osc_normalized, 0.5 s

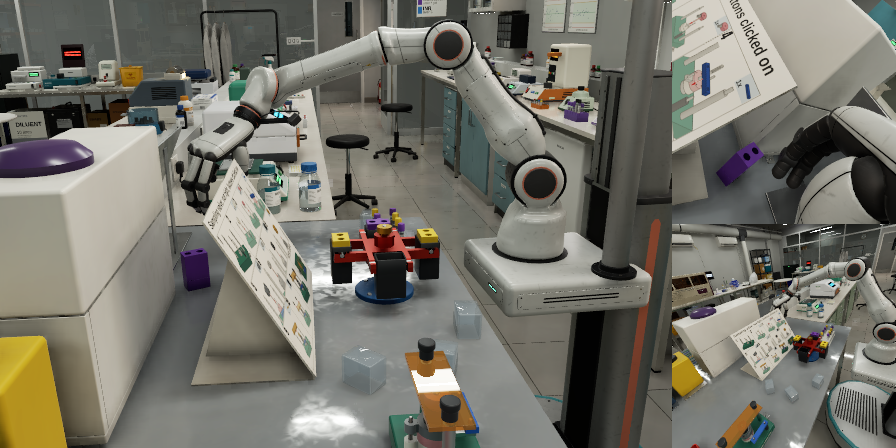R 775 -33 1002, 16 3 -99, 73 67 14, 56, tips 21 27 177, 34 105 178, 9 105 178, -14 57 94, -31 56 85. Base. Camera 652 1279 1374, -10 -94 -31, -99 11 -2

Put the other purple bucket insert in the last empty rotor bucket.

[0.178, 0.103, -0.115, -0.164, -0.258, 0.870, 0.17, 0.000, 0.000, 0.000, 0.000, 0.000, 0.000, 0.000, 0.000, 0.000, 0.000, 0.000, 0.000, 0.000, 0.000, 0.000, 0.000, 0.000, 0.000]
